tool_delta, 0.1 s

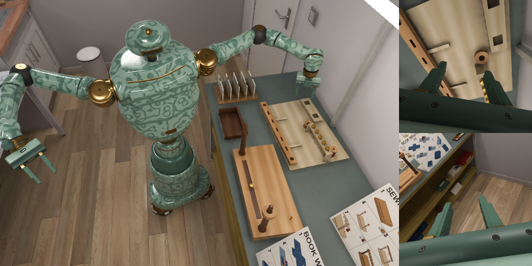R -562 780 448, 63 53 -57, -67 0 -74, 46. L 498 980 1004, 1 99 -12, 94 -5 -33, 66. Base. Camera 1173, -3 79 62, 100 4 0

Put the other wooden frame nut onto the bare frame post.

R500500500 L494516545504502506500 B500500500
